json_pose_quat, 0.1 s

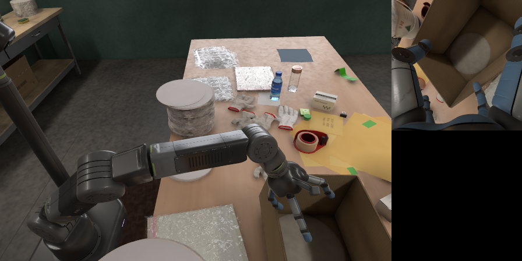R 744 42 295, 58 -6 -81, -81 8 -58, 124, tips 0 -70 147, 113 0 130, 0 70 147, -113 0 130. Camera 510 -374 914, -9 75 -66, 100 7 -5
{"arm": {"position": [0.744, 0.042, 0.295], "rotation": [0.205, -0.640, 0.706, -0.225], "gripper": 0.124, "thumb": [0.000, -0.070, 0.147], "index": [0.113, 0.000, 0.130], "middle": [0.000, 0.070, 0.147], "ring": [-0.113, 0.000, 0.130]}}

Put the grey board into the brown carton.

{"arm": {"position": [0.720, 0.088, 0.315], "rotation": [0.227, -0.663, 0.675, -0.230], "gripper": 0.125, "thumb": [0.000, -0.071, 0.146], "index": [0.115, 0.000, 0.129], "middle": [0.000, 0.071, 0.147], "ring": [-0.115, 0.000, 0.129]}}
